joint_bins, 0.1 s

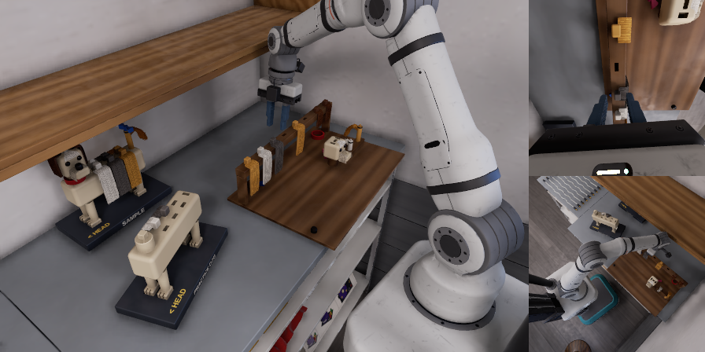R joints 14 32 87 8 63 58, 630 -117 183, 0 13 -99, -97 -23 -3, 32. Torso joints 484. Base. Camera -21 564 699, 58 -56 -60, -71 -71 -2

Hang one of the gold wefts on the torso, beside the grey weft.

135 134 119 129 132 124 74 128 128 128 128
